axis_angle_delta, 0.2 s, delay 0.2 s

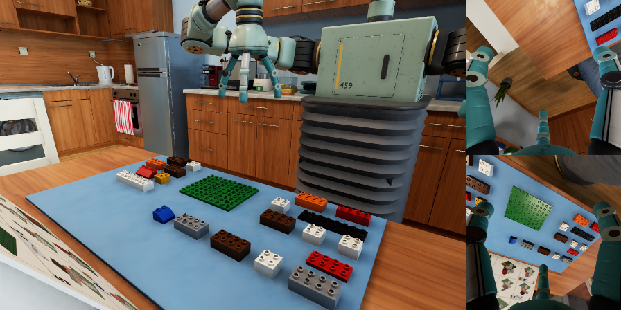R 415 -178 1001, 0 0 -100, 0 100 0, 142, tips 0 -82 147, 71 41 147, -71 41 147. L 497 302 1009, 0 0 -100, 0 -100 0, 142, tips 0 82 147, 71 -41 147, -71 -41 147. Base. Camera 928 196 1050, -74 -60 -31, -63 77 0

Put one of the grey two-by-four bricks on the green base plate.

right position: 0.0 0.1 0.0
left position: 0.0 0.0 0.0; rotation: -0.37 -0.91 0.20 0.1
base: 0.2 -1.8 10.9
